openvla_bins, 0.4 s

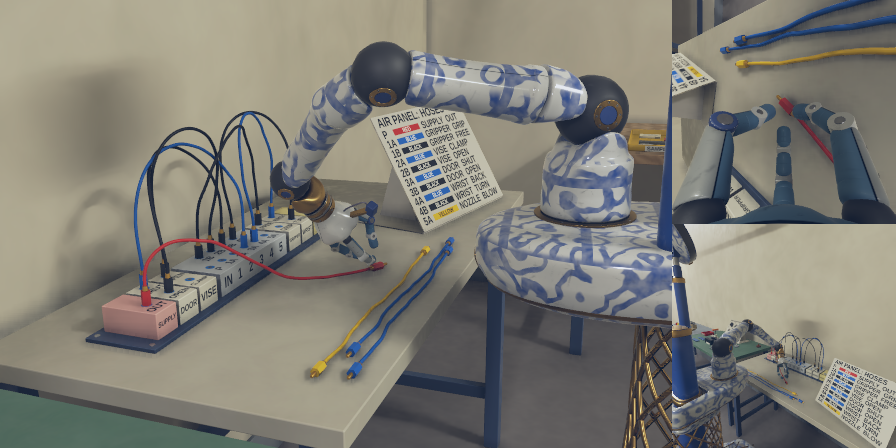R 62 55 1558, 58 54 61, -53 82 -22, 24, tips 0 -20 146, 17 10 147, -17 10 146. Base. Camera 530, -3 -96 -27

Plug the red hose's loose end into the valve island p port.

141 139 144 128 128 128 43 128 128 128 128 128 128 128 128 128 128 128 128
